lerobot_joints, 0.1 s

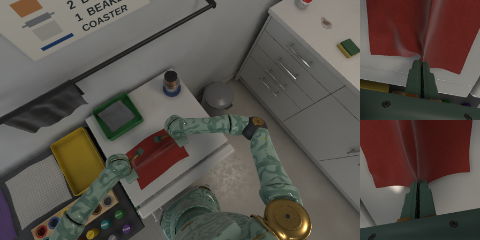R joints 68 37 -74 99 104 -113 6, 469 -176 903, 0 -1 -100, 100 -1 0, 3. L joints 80 23 -91 92 107 -100 11, 468 74 904, -1 -1 -100, -100 1 1, 2. Torso joints 354. Base. Camera 307 -72 1795, 25 -18 -95, -58 -82 0
{"right_j1.pos": 67.5, "right_j2.pos": 37.0, "right_j3.pos": -73.7, "right_j4.pos": 99.2, "right_j5.pos": 104.4, "right_j6.pos": -112.6, "right_j7.pos": 6.1, "right_grip.pos": 3, "left_j1.pos": 80.4, "left_j2.pos": 22.6, "left_j3.pos": -91.1, "left_j4.pos": 91.9, "left_j5.pos": 106.5, "left_j6.pos": -100.0, "left_j7.pos": 10.7, "left_grip.pos": 2, "t1.pos": 354.1, "forward.pos": 0.0, "left.pos": 0.0, "turn_left.pos": 0.0}

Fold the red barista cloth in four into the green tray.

{"right_j1.pos": 71.7, "right_j2.pos": 38.1, "right_j3.pos": -74.4, "right_j4.pos": 101.9, "right_j5.pos": 110.0, "right_j6.pos": -115.8, "right_j7.pos": 9.8, "right_grip.pos": 5, "left_j1.pos": 84.3, "left_j2.pos": 23.5, "left_j3.pos": -90.9, "left_j4.pos": 95.0, "left_j5.pos": 111.4, "left_j6.pos": -102.8, "left_j7.pos": 13.6, "left_grip.pos": 0, "t1.pos": 354.2, "forward.pos": 0.0, "left.pos": 0.1, "turn_left.pos": 0.0}
